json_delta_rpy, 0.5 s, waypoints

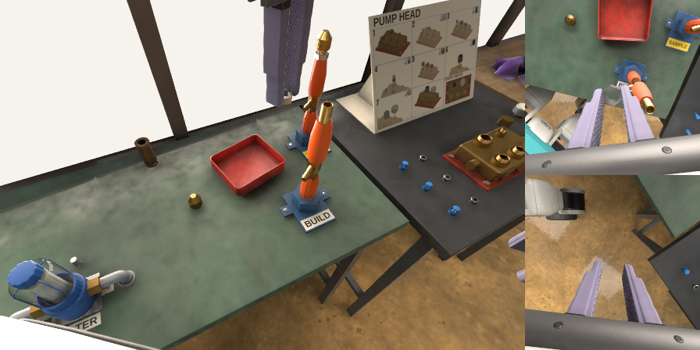R 320 -257 219, 0 0 -100, 99 -14 0, 30. L 464 54 304, -1 0 -100, 88 -48 -1, 25. Base. Head 12 50. Camera 145 16 503, 63 13 -77, 21 -98 0

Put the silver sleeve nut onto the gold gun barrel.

{"right": {"position": {"x": 0.1, "y": 0.1, "z": 0.0}, "rotation": {"roll": 0.1, "pitch": 0.0, "yaw": 0.0}}, "left": {"position": {"x": 27.6, "y": -65.0, "z": -1.3}, "rotation": {"roll": -0.2, "pitch": -0.6, "yaw": 19.2}, "grip": 0.13}}
